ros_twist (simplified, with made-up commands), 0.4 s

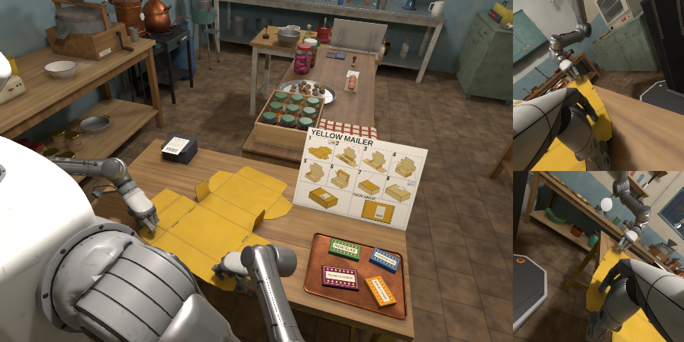R 413 -131 8, -1 15 -99, -5 99 15, 24, tips 15 22 123, 17 76 124, 7 47 80, -11 43 71. L 425 221 8, -2 -15 -99, 12 98 -15, 24, tips 15 -21 123, 17 -77 124, 7 -47 80, -11 -43 71. Base. Camera -33 -444 885, 68 37 -63, 51 -86 5

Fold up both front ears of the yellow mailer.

right_twist: {linear: {x: 0.002, y: 0.018, z: 0.081}, angular: {x: 0.37, y: 0.02, z: 0.00}}
right_gripper: {position: 0.009}
right_thumb: {thumb_x: 0.002, thumb_y: 0.005, thumb_z: -0.001}
right_index: {index_x: 0.000, index_y: 0.000, index_z: 0.000}
right_middle: {middle_x: 0.000, middle_y: 0.000, middle_z: 0.000}
right_ring: {ring_x: 0.000, ring_y: 0.000, ring_z: 0.000}
left_twist: {linear: {x: -0.002, y: -0.016, z: 0.082}, angular: {x: -0.36, y: 0.05, z: 0.00}}
left_gripper: {position: 0.010}
left_thumb: {thumb_x: 0.002, thumb_y: -0.005, thumb_z: -0.003}
left_index: {index_x: 0.000, index_y: 0.000, index_z: 0.000}
left_middle: {middle_x: 0.000, middle_y: 0.000, middle_z: 0.000}
left_ring: {ring_x: 0.000, ring_y: 0.000, ring_z: 0.000}
cmd_vel: {linear: {x: 0.000, y: 0.000}, angular: {z: 0.000}}
